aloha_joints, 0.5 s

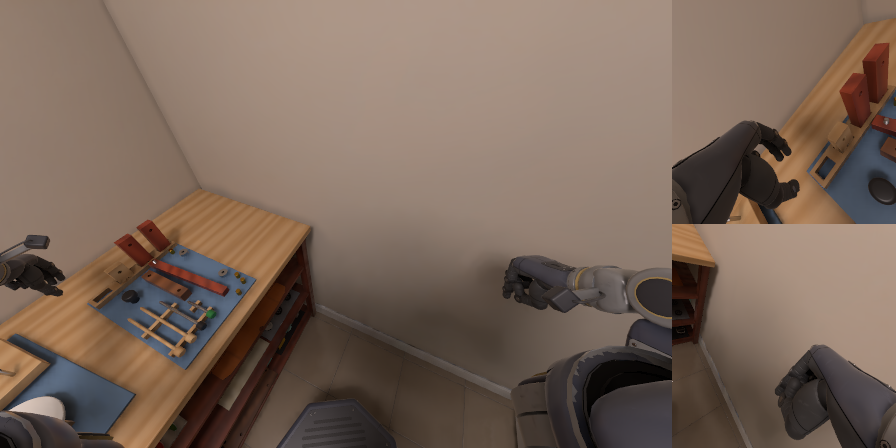R joints 106 42 -53 129 65 -105 -7, 303 -389 197, -1 0 -100, 100 1 -1, 0, tips 21 44 80, 17 48 124, 6 44 75, -10 40 66, -22 38 59. L joints 86 72 -73 64 57 -61 16, 454 667 131, 1 -1 -100, -77 -64 0, 34, tips 15 -22 125, 24 -71 126, 6 -71 126, -10 -40 66, -21 -39 59. Torso joints 625. Base. Camera 112 -6 638, 70 -6 -71, -9 -100 0
[1.504, 1.255, -1.276, 1.123, 1.002, -1.058, 0.277, 0.35, 0.015, -0.022, 0.125, 0.024, -0.071, 0.126, 0.006, -0.071, 0.126, -0.010, -0.040, 0.066, -0.021, -0.039, 0.059, 1.858, 0.734, -0.920, 2.245, 1.133, -1.832, -0.122, 0.00, 0.021, 0.044, 0.080, 0.017, 0.048, 0.124, 0.006, 0.044, 0.075, -0.010, 0.040, 0.066, -0.022, 0.038, 0.059, 0.625, 0.000, 0.000, 0.000]

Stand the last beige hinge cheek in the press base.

[1.215, 1.265, -1.353, 1.074, 0.681, -1.201, 0.964, 0.35, 0.015, -0.022, 0.125, 0.023, -0.071, 0.126, 0.006, -0.071, 0.126, -0.010, -0.040, 0.066, -0.021, -0.039, 0.059, 1.863, 0.731, -0.920, 2.247, 1.135, -1.833, -0.125, 0.00, 0.021, 0.044, 0.080, 0.017, 0.047, 0.125, 0.006, 0.044, 0.074, -0.010, 0.040, 0.067, -0.022, 0.038, 0.059, 0.625, 0.000, 0.000, 0.000]
